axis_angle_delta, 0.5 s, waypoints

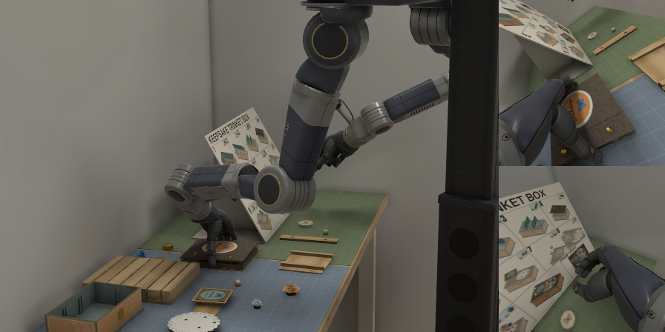R 467 -300 140, 48 42 -76, 65 -76 -1, 15, tips 16 32 124, 24 62 125, 7 62 125, -10 40 66, -21 39 60. L 470 82 16, -11 -9 -99, -36 93 -4, 96, tips 16 26 115, 22 -121 115, 4 -120 117, -12 -121 113, -28 -110 98. Base. Camera -708 1488 678, 60 -77 -24, -79 -61 -2

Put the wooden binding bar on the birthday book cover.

right position: 0.0 0.0 0.0; rotation: 0.63 0.30 -0.72 0.5; gripper: 1.5; thumb: 0.0 0.0 0.0; index: 0.0 0.0 0.0; middle: 0.0 0.1 0.0; ring: 0.0 0.0 0.0; little: 0.0 0.0 0.0
left position: 0.0 0.0 4.0; rotation: 0.97 0.25 -0.04 0.1; thumb: -0.1 0.9 -0.8; index: -0.1 -0.8 -0.6; middle: 0.0 -0.9 -0.8; ring: -0.1 -0.9 -0.8; little: -0.1 -1.1 -1.0
base: 0.0 0.0 0.0
